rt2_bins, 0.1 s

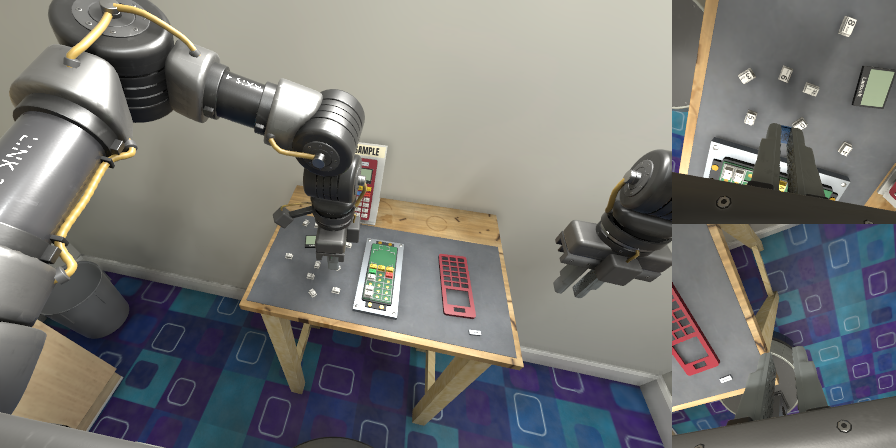R 447 -318 110, 0 0 -100, -13 -99 0, 18. L 476 75 53, 0 0 -100, 100 5 0, 8. Base. Camera 128 13 540, 67 11 -73, 17 -99 0

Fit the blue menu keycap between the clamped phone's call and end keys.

0 128 128 128 128 128 128 213 129 113 128 128 128 124 242 128 128 128
